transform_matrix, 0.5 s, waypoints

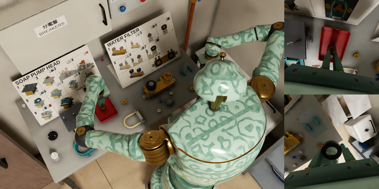R 382 -288 140, -2 0 -100, -31 -95 0, 56. L 509 302 86, 0 0 -100, 0 -100 0, 10. Base. Camera -229 424 1502, 42 -21 -88, -49 -87 -2
right matrix: 0.951 -0.310 -0.015 0.382 -0.310 -0.951 0.001 -0.288 -0.015 0.004 -1.000 0.140; gripper: 0.056
left matrix: 1.000 -0.001 -0.002 0.509 -0.001 -1.000 0.003 0.302 -0.002 -0.003 -1.000 0.086; gripper: 0.010
base: 0.000 0.000 0.000

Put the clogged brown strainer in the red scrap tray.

right matrix: 0.950 -0.310 -0.015 0.382 -0.310 -0.951 0.001 -0.288 -0.015 0.004 -1.000 0.140; gripper: 0.046
left matrix: 1.000 -0.001 0.001 0.509 -0.001 -1.000 0.003 0.302 0.001 -0.003 -1.000 0.079; gripper: 0.000
